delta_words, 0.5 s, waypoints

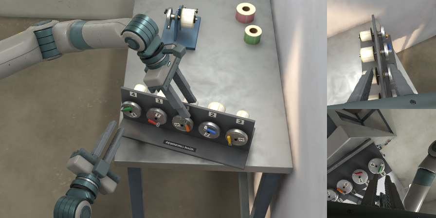R -126 1064 797, 34 0 94, -70 -67 25, 18. L 66 1040 855, 47 87 -17, -33 0 -94, 45. Camera 2028, 0 78 63, 100 0 0

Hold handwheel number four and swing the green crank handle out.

R left 1 up 1 near 1 tipaway 0 L left 10 up 18 away 3 tipaway 0
